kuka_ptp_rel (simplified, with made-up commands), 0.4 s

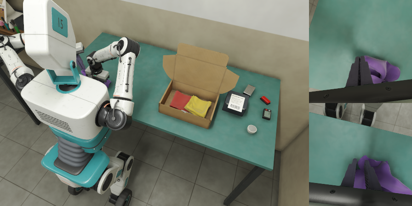R joints 123 -12 -123 94 -52 51 79, 348 101 14, -1 6 -100, -7 100 6, 21. L joints 115 66 -110 114 102 -78 -100, 429 278 76, 10 -15 -98, 55 -81 18, 3. Torso joints 258. Base. Camera -360 -579 1018, 58 25 -77, 40 -91 1

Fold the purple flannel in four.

R: PTP_REL {A1 -0.14, A2 -0.09, A3 0.18, A4 -0.11, A5 -0.13, A6 -0.58, A7 0.18}
R: GRIP(15.5)
L: GRIP(3.3)
